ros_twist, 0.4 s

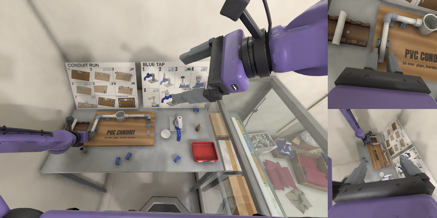R 371 -37 495, 37 73 -58, 91 -17 37, 94. L 469 424 34, 61 2 -79, 4 -100 1, 27. Base. Camera 127 3 677, 64 2 -77, 2 -100 0

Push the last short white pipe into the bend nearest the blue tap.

right_twist: {linear: {x: 0.000, y: 0.000, z: 0.000}, angular: {x: 0.00, y: 0.00, z: 0.00}}
right_gripper: {position: 0.094}
left_twist: {linear: {x: 0.006, y: 0.186, z: 0.043}, angular: {x: 0.21, y: 0.00, z: -0.01}}
left_gripper: {position: 0.023}
cmd_vel: {linear: {x: 0.000, y: 0.000}, angular: {z: 0.000}}
